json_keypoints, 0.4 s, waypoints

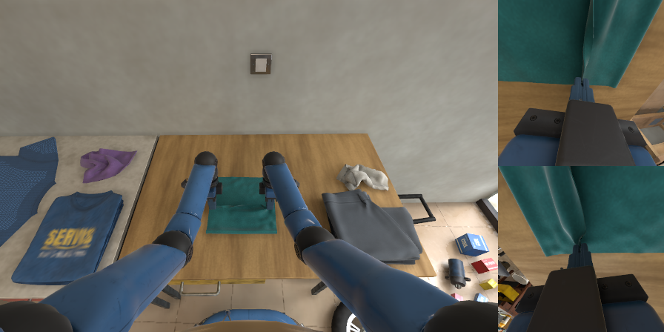R 544 -86 836, -23 0 -97, 97 -1 -23, 3. L 545 148 836, -23 0 -97, -97 1 23, 3. Base. Head 0 52. Camera 106 0 1652, 62 0 -79, 0 -100 0
{"right": {"points": [572.0, -85.8, 952.7, 533.2, -85.9, 838.5, 555.6, -86.1, 833.3]}, "left": {"points": [572.2, 148.0, 953.3, 533.6, 148.2, 839.1, 555.7, 148.1, 833.9]}, "base": [0.0, 0.0, 0.000], "head": [-0.001, 0.902]}

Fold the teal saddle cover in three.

{"right": {"points": [579.5, -85.3, 944.6, 538.0, -85.4, 831.2, 563.5, -85.6, 824.9]}, "left": {"points": [580.1, 148.1, 944.7, 539.3, 148.2, 831.2, 563.4, 148.1, 825.2]}, "base": [-0.1, 0.0, 0.000], "head": [-0.003, 0.903]}
